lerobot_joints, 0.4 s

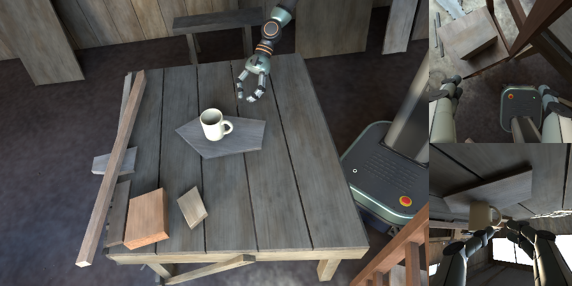R joints -31 53 91 124 -10 -165, 457 -473 804, 82 17 -54, -19 98 3, 21, tips 0 -20 146, 12 18 146, -12 18 146. L joints -14 0 127 0 -99 90, 381 237 836, 24 0 -97, 0 -100 0, 126, tips 0 75 145, 12 -74 147, -12 -74 147. Torso joints 735. Camera 991 73 1599, -32 -50 -81, -69 70 -16
{"right_j1.pos": -30.7, "right_j2.pos": 53.2, "right_j3.pos": 91.3, "right_j4.pos": 123.6, "right_j5.pos": -9.5, "right_j6.pos": -164.6, "right_grip.pos": 16, "right_thumb_x.pos": 0.0, "right_thumb_y.pos": -19.6, "right_thumb_z.pos": 145.5, "right_index_x.pos": 11.5, "right_index_y.pos": 18.3, "right_index_z.pos": 146.5, "right_middle_x.pos": -11.5, "right_middle_y.pos": 18.0, "right_middle_z.pos": 146.1, "left_j1.pos": -14.1, "left_j2.pos": 0.1, "left_j3.pos": 127.4, "left_j4.pos": -0.1, "left_j5.pos": -99.1, "left_j6.pos": 90.0, "left_grip.pos": 100, "left_thumb_x.pos": 0.0, "left_thumb_y.pos": 75.1, "left_thumb_z.pos": 145.4, "left_index_x.pos": 11.5, "left_index_y.pos": -74.1, "left_index_z.pos": 146.5, "left_middle_x.pos": -11.5, "left_middle_y.pos": -74.1, "left_middle_z.pos": 146.5, "t1.pos": 734.8}

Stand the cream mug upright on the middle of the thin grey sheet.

{"done": true}
